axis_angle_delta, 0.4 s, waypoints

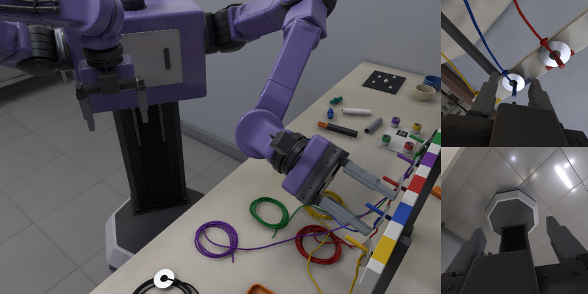R 350 -79 160, 0 0 -100, 0 -100 0, 94. L 729 243 181, 88 46 -13, -19 59 79, 47. Camera 968 -48 525, -77 23 -60, 29 96 0

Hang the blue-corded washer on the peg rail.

right position: 0.0 0.0 0.0
left position: -6.1 -4.1 2.4; rotation: -0.97 0.20 0.16 13.8
